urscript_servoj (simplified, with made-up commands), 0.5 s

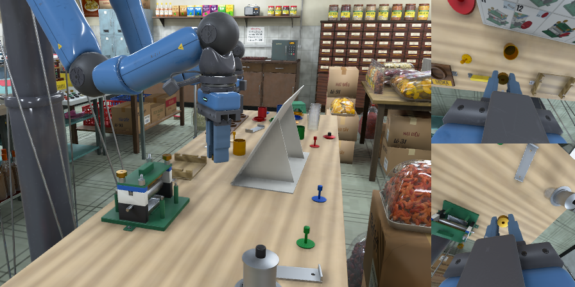R joints 11 26 87 0 -112 -50, 570 -312 1048, 0 0 -100, 63 -78 1, 23. L joints 30 8 102 0 -110 -33, 426 414 989, 0 0 -100, -5 -100 0, 23. Torso joints 830. Base. Camera 762 -987 1273, -27 92 -28, 96 28 1
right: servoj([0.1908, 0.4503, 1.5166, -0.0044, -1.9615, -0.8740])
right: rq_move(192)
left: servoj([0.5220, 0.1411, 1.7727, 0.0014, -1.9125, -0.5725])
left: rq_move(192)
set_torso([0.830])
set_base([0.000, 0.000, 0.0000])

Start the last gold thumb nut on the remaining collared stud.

right: servoj([0.1869, 0.4504, 1.5178, -0.0060, -1.9626, -0.8709])
right: rq_move(255)
left: servoj([0.5252, 0.1441, 1.7665, 0.0023, -1.9109, -0.5754])
left: rq_move(255)
set_base([0.026, -0.123, 0.1473])
